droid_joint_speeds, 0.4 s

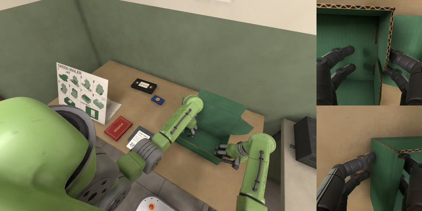R joints -1 -9 51 58 57 -123 -44, 502 -128 29, 0 24 -97, -1 97 24, 18, tips 19 5 142, 18 39 147, -18 38 148, -18 -6 144. L joints -10 2 47 51 44 -125 -36, 538 114 41, 0 0 -100, 1 100 0, 50, tips 18 32 147, 18 -33 146, -18 -33 146, -18 33 146. Torso joints 718. Base. Camera 99 39 780, 55 33 -77, 51 -86 0

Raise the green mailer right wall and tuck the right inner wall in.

[0.00, 0.00, 0.00, 0.00, 0.00, 0.00, 0.00, 0.97, 0.000, 0.000, 0.000, 0.000, 0.000, 0.000, 0.000, 0.000, 0.000, 0.000, 0.000, 0.000, 0.00, -0.06, 0.29, -0.03, 0.21, -0.32, 0.21, 0.53, 0.000, 0.012, -0.021, 0.000, -0.011, -0.023, 0.000, -0.011, -0.023, 0.000, 0.010, -0.023, 0.000, 0.000, 0.000, 0.000]
